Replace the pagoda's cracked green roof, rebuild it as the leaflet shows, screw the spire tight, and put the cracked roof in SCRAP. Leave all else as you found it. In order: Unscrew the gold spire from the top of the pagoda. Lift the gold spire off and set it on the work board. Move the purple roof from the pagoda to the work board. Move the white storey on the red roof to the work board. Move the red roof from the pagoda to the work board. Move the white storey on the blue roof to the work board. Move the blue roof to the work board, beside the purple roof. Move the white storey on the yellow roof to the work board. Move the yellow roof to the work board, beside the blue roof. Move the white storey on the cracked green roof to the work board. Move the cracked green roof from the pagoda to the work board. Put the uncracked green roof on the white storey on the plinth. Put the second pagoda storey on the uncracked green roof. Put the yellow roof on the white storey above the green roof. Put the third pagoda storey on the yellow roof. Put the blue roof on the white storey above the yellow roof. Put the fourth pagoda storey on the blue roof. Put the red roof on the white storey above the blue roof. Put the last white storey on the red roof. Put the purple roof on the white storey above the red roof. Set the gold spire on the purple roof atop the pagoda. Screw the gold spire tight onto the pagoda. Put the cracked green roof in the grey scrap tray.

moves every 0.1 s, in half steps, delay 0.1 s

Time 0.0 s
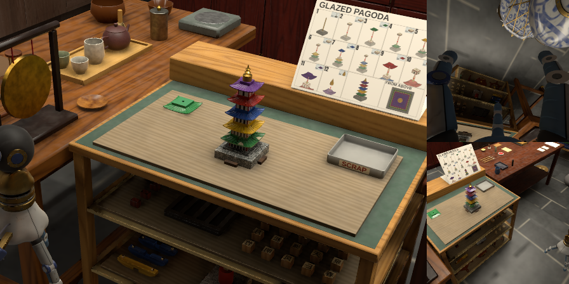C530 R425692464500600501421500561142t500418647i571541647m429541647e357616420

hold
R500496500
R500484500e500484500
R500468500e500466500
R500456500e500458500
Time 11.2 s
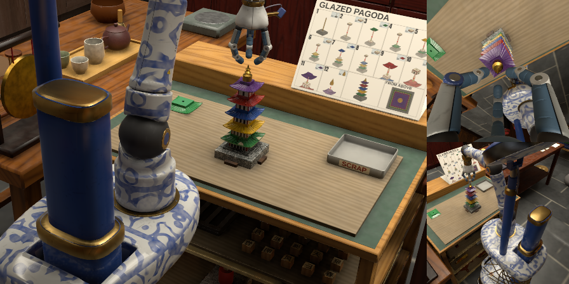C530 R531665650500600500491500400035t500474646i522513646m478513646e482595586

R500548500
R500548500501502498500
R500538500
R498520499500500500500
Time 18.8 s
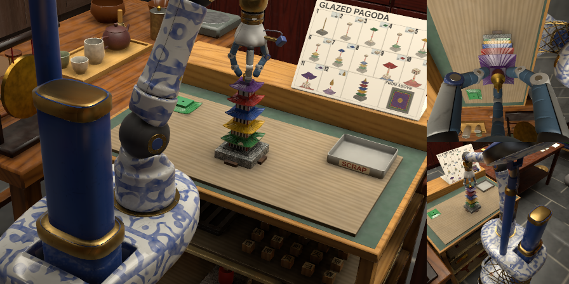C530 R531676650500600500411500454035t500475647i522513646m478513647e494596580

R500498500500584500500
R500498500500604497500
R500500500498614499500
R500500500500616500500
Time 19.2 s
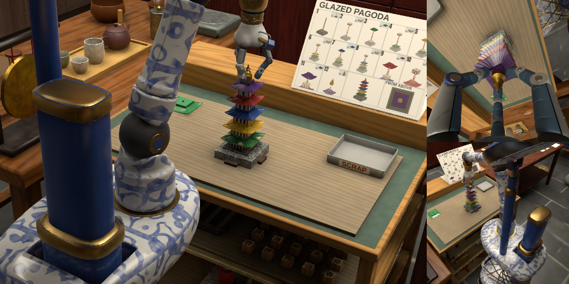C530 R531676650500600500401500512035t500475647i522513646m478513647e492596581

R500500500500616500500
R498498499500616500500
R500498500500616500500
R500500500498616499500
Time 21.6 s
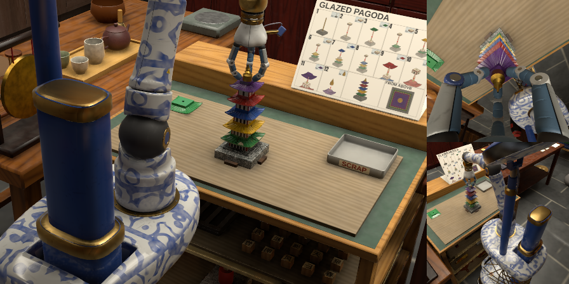C530 R531676650500600501483501401035t500475647i522513646m478513647e482596588

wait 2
Rt500505500i496498500m504497500
hold
Rt500505500i496498500m504497500
Rt500505500i496498500m505498500
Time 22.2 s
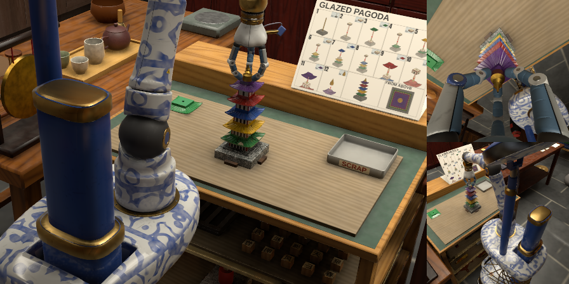C530 R531676650500600501484501401028t500479647i519511646m481511647e482596588

Rt500505500i496498500m505498500
Rt500503500i496498500m505498500
Rt500503498i497498498m504498498
Rt500509495i489493494m511493494
Rt500515492i482489489m518489489
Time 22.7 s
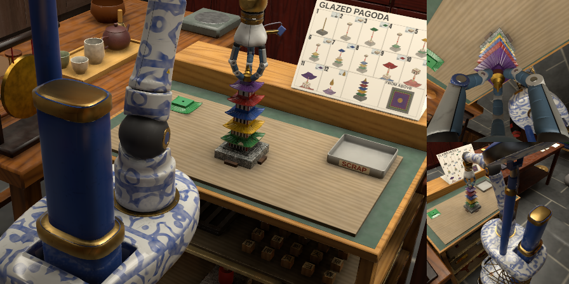C530 R531676650500600501484501401022t500481647i517510647m484510647e482596588

Rt500517492i480489488m520488488
R500498500500486500500t500516492i481489489
R500498500500460500500m519489488
R500498500500430500500
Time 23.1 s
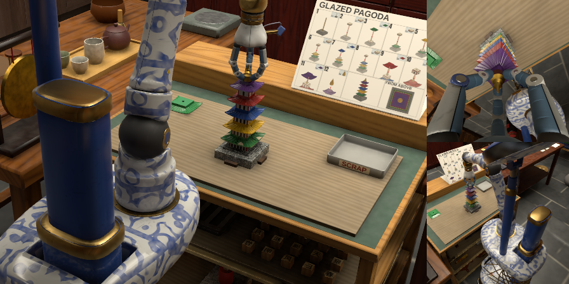C530 R531676650500600500498500400019t500483646i515509646m484509646e482596588

R500498500500404500500i482488489
R500498500499390502500
R498498499499384502500
R498498499502384501500
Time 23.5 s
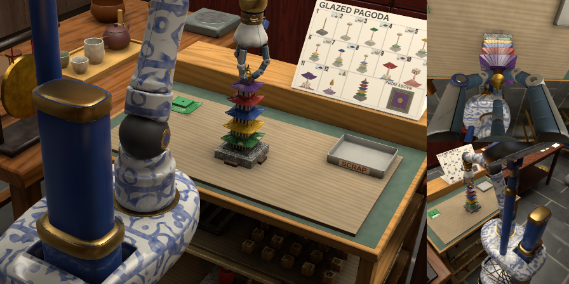C530 R531676651500600500570499429019t500483646i515509646m485509646e484596586

R500498500502384501500
R500498500499384502500
R501498498499384502500
R501498498502382501500
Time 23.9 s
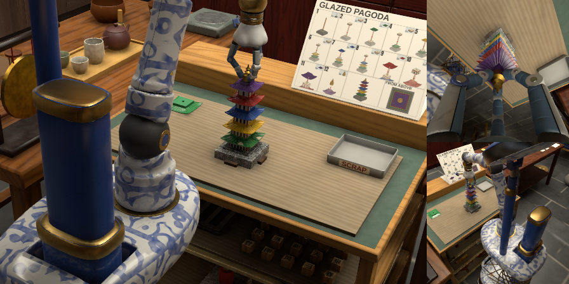C530 R531676651500600500600500509019t500483646i515509646m485509646e486596585

R500498500502382501500
R500498500499384502500
R501498498499384502500
R501498498500384500500
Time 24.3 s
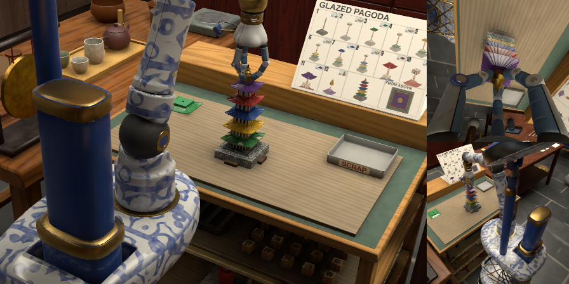C530 R531676650500600500555500583019t500483646i515509646m485509646e487596584

R501498498500384500500
R500498500500384500500
R500498500499384502500
R500498500499384502500
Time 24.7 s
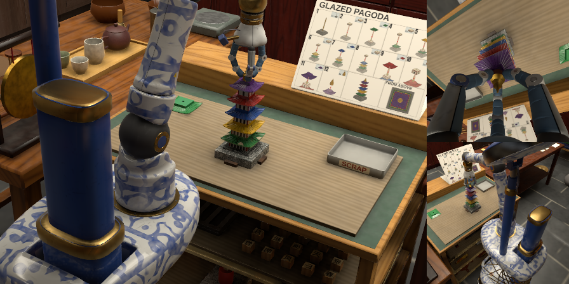C530 R531676650500600500471500596019t500483646i515509646m485509646e489596583

R500498500500384500500
R500498500500384500500
R500498500500384500500
R500498500500384500500
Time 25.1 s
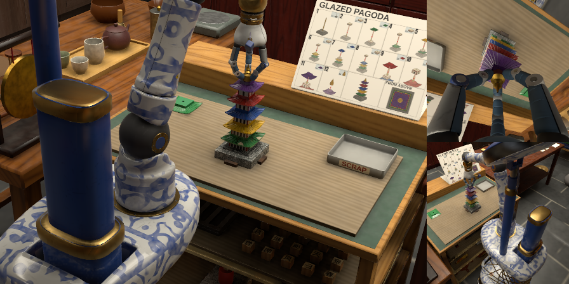C530 R531676650500600500412500548019t500483646i515509646m485509646e491596582

R500498500500382500500
R502498501499394502500
R500498500499416502500
R500498500502446501500
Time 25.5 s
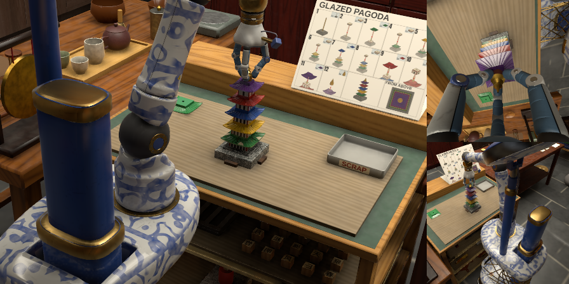C530 R531676650500600499408500462019t500483646i515509646m485509646e493596580

hold
R500498500500496500500
hold
hold
Rt500508497i491493495m510494495
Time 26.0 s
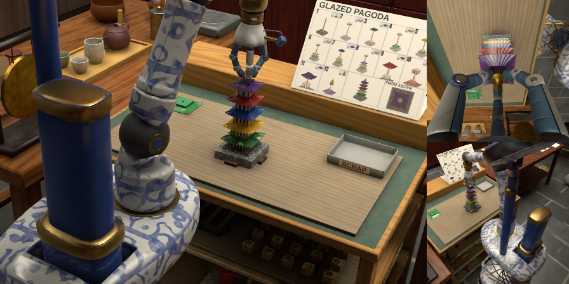C530 R531676650500600500412500453020t500482647i516509646m484509646e493596580

Rt500501500i499500500m501500500
Rt500499500i501500500m499500500
Rt500498500i501501500m499501500
Rt500498499i501501499m499501499
Rt500498499i502501499m498501499
Rt500495500i505503500m495503500
hold
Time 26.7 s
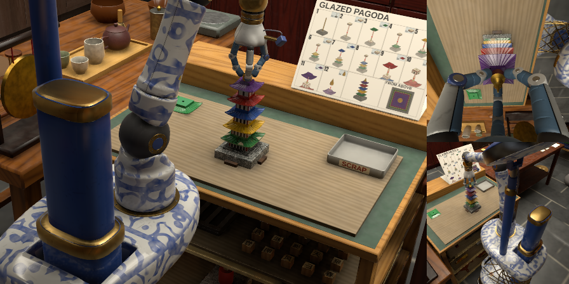C530 R531676650500600500412500453027t500479646i519511646m481511646e493596580

Rt500496501i503501501
hold
R500498500500514500500
R500498500500540500500
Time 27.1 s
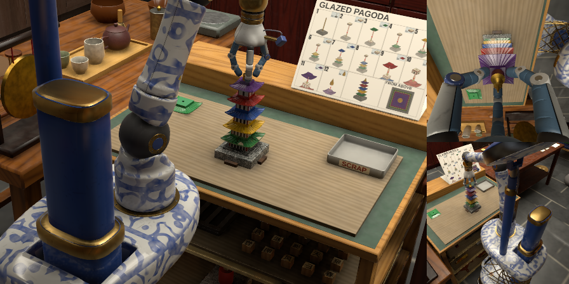C530 R531675650500600500410500457035t500475647i522513647m478513647e493596580

R500500500501570498500
R500500500501596498500
R500500500500610500500
R500500500498616499500
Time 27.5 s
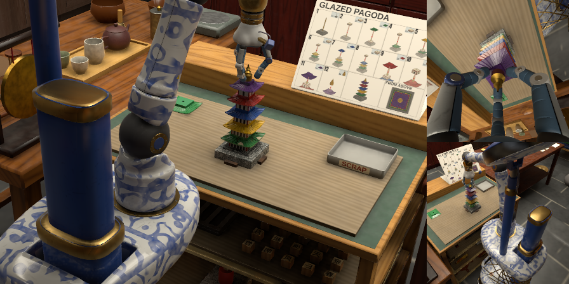C530 R531675650500600501402500522035t500475647i522513647m478513647e491596581

R500500500498618499500
R500500500500616500500
R501500498500616500500
R500500500500616500500
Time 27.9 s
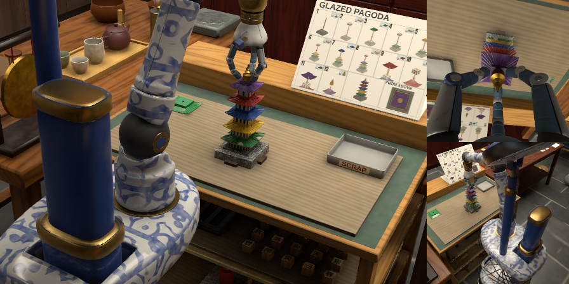C530 R531676650500600500456500590035t500475647i522512647m478513647e489596582

R500500500500616500500
R501500498500616500500
R500500500500616500500
R500498500498616499500
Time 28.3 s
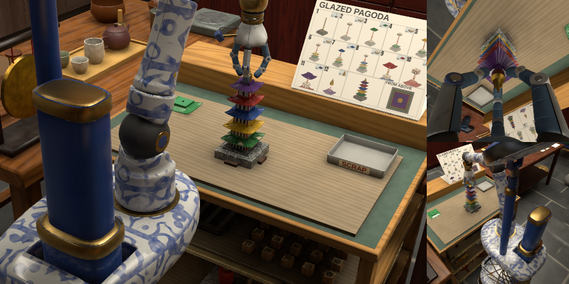C530 R531676650500600500542500591035t500475647i522512647m478513647e488596584

R500498500500616497500
R500500500501616498500
R498500499500616500500
R500500500500616500500
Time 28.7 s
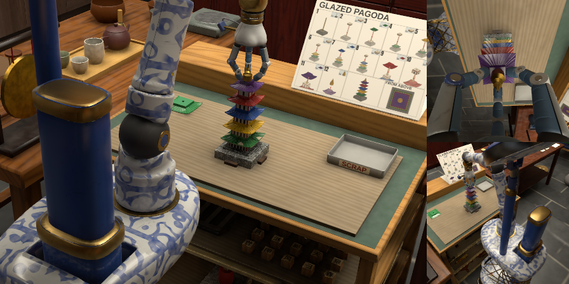C530 R531675650500600500594500535035t500475647i522512647m478513647e486596585

R500500500501616498500
R498500499501616498500
R498500499500616500500
R500500500500616500500
